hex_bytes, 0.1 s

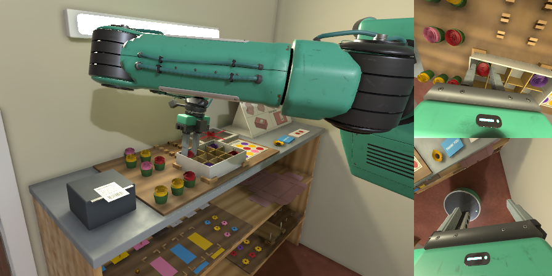R 577 122 1029, 0 100 0, 82 0 57, 110. L -44 331 793, -11 98 -13, 66 18 73, 33. Base. Camera 1195, 2 33 94, 100 -4 0

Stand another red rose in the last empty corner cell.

800800800800800800000800800800800800800B30800800800
